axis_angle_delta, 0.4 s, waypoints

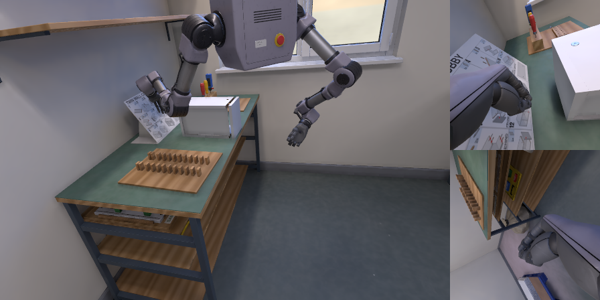R -44 -158 844, -59 79 15, 34 41 -84, 0, tips 15 41 124, 21 51 125, 5 50 125, -11 51 122, -29 53 109. L 555 284 962, -14 -19 -97, -89 46 4, 0, tips 15 -41 124, 21 -51 125, 5 -50 125, -11 -51 122, -29 -52 110. Base. Camera -891 624 1417, 80 -38 -47, -48 -87 -11

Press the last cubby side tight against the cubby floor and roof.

right position: 1.7 1.5 0.2; rotation: 0.41 -0.91 0.05 17.4; thumb: 0.0 0.2 -0.1; index: 0.0 -0.2 -0.1; middle: 0.0 -0.1 0.0; ring: 0.0 0.0 0.0; little: 0.0 0.1 0.0
left position: 0.1 -5.2 -4.8; rotation: -0.61 0.59 -0.53 15.8; thumb: 0.1 -0.3 -0.1; index: 0.0 0.3 -0.1; middle: 0.0 0.1 -0.1; ring: -0.1 -0.1 0.0; little: 0.0 0.0 0.0
base: 0.0 0.0 0.0
